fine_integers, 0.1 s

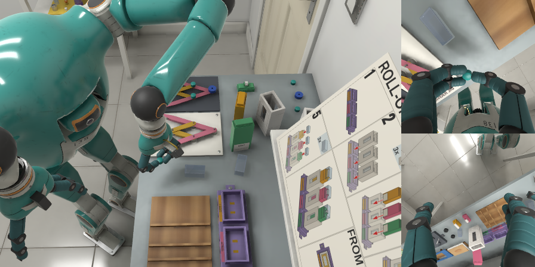R 340 -279 210, 0 0 -100, 0 100 0, 126, tips 0 -75 146, 12 74 147, -12 74 147. L 387 -8 54, 0 0 -100, -22 -98 0, 7, tips 0 14 129, 12 -10 130, -12 -11 131. Base. Camera 707 -352 823, -29 50 -81, 87 49 -1
34015,-27860,20992,0,31412,21,12610,0,-7489,14559,1152,7363,14674,-1152,7363,14674,38687,-790,5432,31212,-3463,-30,713,0,1353,12879,1151,-1044,13029,-1152,-1095,13063,0,0,0

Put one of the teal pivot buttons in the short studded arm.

34019,-27802,21008,1,31413,5,12610,0,-7487,14559,1151,7360,14675,-1152,7360,14675,39463,3318,6232,31130,-3729,-141,352,0,1189,12837,1151,-943,12945,-1152,-928,12949,-2,5,1
